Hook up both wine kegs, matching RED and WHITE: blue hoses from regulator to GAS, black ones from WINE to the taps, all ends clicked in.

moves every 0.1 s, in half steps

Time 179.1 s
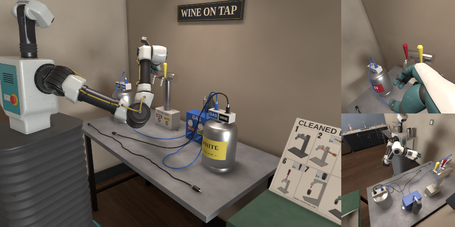C519 R457551591433564537543492590031t515524624i524570626m506570625r490540566l479539559e462582495

B525561509
B524558509
B523554508
B521550507
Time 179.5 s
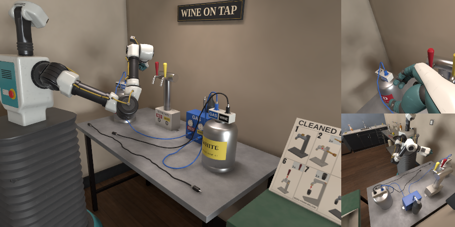C519 R440551616432564536541492591031t515524624i524570626m506570625r490540566l479539559e447582520

B519545506
B516540506
B514534505
B512528504
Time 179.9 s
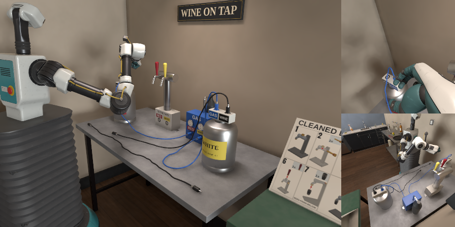C519 R428551632432564535539492592031t515524624i524570626m506570625r490540566l479539559e436582538

B509522503
B507516503
B504509501
hold
